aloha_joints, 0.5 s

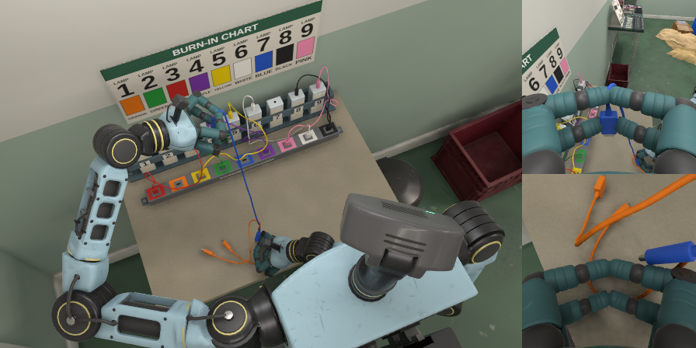R joints -19 6 -46 106 5 -44 70, 291 119 812, 37 63 -68, 86 -50 1, 0, tips 19 -5 109, 19 6 108, -19 5 108, -19 -6 108. L joints 74 65 -45 110 132 -63 55, 449 118 1316, 16 -91 -37, -99 -17 0, 0, tips 19 5 106, 19 -5 106, -19 -13 107, -19 13 107. Torso joints 772. Base. Camera -37 220 2125, 39 -14 -91, -37 -93 -1
[1.283, 1.130, -0.780, 1.920, 2.307, -1.108, 0.959, 0.00, 0.019, 0.005, 0.106, 0.019, -0.005, 0.106, -0.019, -0.013, 0.107, -0.019, 0.013, 0.107, -0.324, 0.098, -0.809, 1.854, 0.082, -0.766, 1.220, 0.00, 0.019, -0.005, 0.109, 0.019, 0.006, 0.108, -0.019, 0.005, 0.108, -0.019, -0.006, 0.108, 0.772, 0.000, 0.000, 0.000]

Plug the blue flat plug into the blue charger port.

[1.311, 1.110, -0.780, 1.907, 2.298, -1.121, 0.987, 0.00, 0.019, -0.007, 0.095, 0.019, 0.012, 0.089, -0.019, 0.007, 0.089, -0.019, -0.007, 0.088, -0.322, 0.105, -0.807, 1.847, 0.091, -0.757, 1.216, 0.00, 0.019, 0.000, 0.105, 0.019, -0.002, 0.103, -0.019, -0.002, 0.103, -0.019, 0.002, 0.103, 0.772, 0.000, 0.000, 0.000]
